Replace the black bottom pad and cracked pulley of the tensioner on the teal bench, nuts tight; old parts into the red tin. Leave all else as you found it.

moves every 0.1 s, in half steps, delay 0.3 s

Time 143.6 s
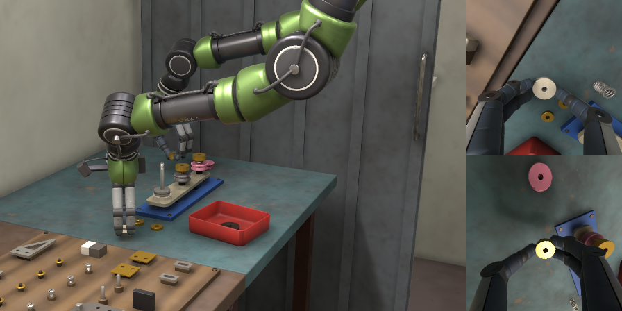C518 R466627651513599489576483437019t500481644i512517644m488518645e551538625 L448636566500600500486500599034t500526645i512475647m488475647e527549522

Lt500495500i500505500m500505500
Lt500495500i500505500m500505500
Lt500499500i500501500m500501500
Lt500488495i500510496m500510496
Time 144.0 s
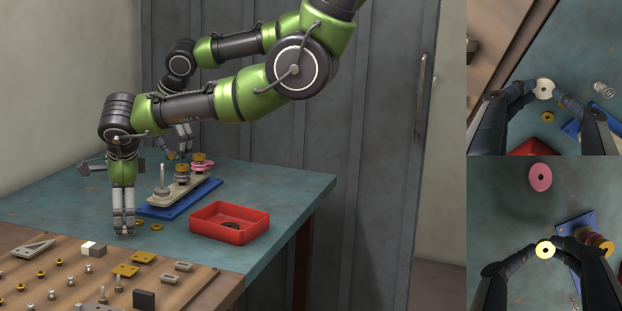C518 R466627651513599489576483437019t500481644i512517644m488518645e551538626 L448636566500600500486500599023t500520645i512481647m488480647e527549522

Lt500477488i500519492m500519492
Lt500469482i500525488m500525488
Lt500469483
hold
hold
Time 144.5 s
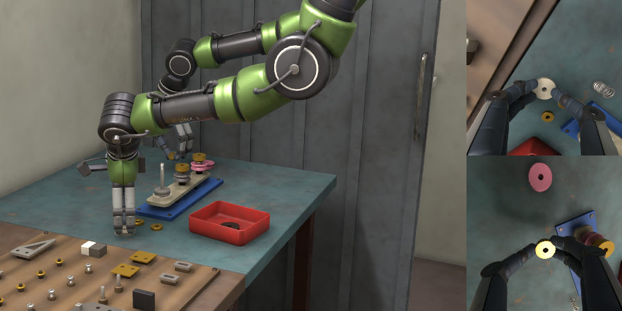C518 R466627651513599489576483437019t500481644i512517644m488518645e551538626 L448636566500600500486500599020t500519645i512482647m488481647e527549522

L503470500
L504440505
L509408516
L516394528
L528392545
L536396561
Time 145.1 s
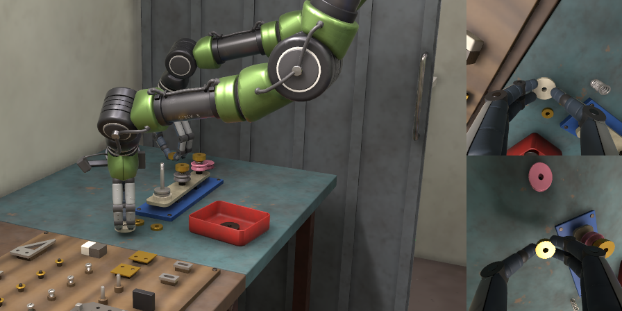C518 R466627651513599489576483437019t500481644i512517644m488518645e551538626 L448632567500600500486500599020t500519645i512482647m488481647e529549521

L545410577
L548424590
L554446596
L551466593
